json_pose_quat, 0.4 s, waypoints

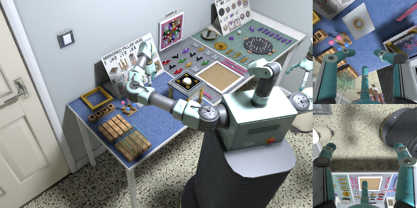R 304 -451 255, 0 0 -100, 0 100 0, 142, tips 0 -82 147, 71 41 147, -71 41 147. L 534 392 182, 1 0 -100, 53 -85 0, 52, tips 0 34 146, 30 -17 146, -30 -17 147. Base. Camera -705 610 1329, 67 -15 -73, -21 -98 1
{"right": {"position": [0.304, -0.451, 0.255], "rotation": [0.001, 0.000, -1.000, 0.000], "gripper": 0.142, "thumb": [0.000, -0.082, 0.147], "index": [0.071, 0.041, 0.147], "middle": [-0.071, 0.041, 0.147]}, "left": {"position": [0.534, 0.392, 0.182], "rotation": [0.002, 0.962, 0.273, 0.003], "gripper": 0.052, "thumb": [0.000, 0.034, 0.146], "index": [0.030, -0.017, 0.146], "middle": [-0.030, -0.017, 0.147]}, "base": [0.000, 0.000, 0.000]}

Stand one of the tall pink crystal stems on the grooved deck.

{"left": {"position": [0.554, 0.513, 0.086], "rotation": [0.001, 0.965, 0.262, 0.004], "gripper": 0.053, "index": [0.029, -0.017, 0.146]}}
